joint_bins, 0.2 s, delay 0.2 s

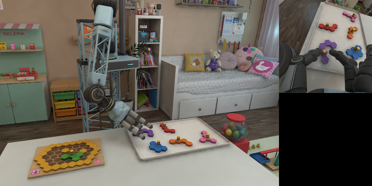R joints 21 57 -10 99 -114 -64 105, 698 -118 61, 19 73 -66, 98 -14 12, 23, tips 0 -25 175, 30 123 157, 0 22 177, -30 124 157. Torso joints 550. Camera 1459 -605 541, -79 52 -32, 54 84 2

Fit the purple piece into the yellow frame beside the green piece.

128 129 128 128 129 129 127 23 128 129 128 128 128 128 128 127 128 128 128 128 128
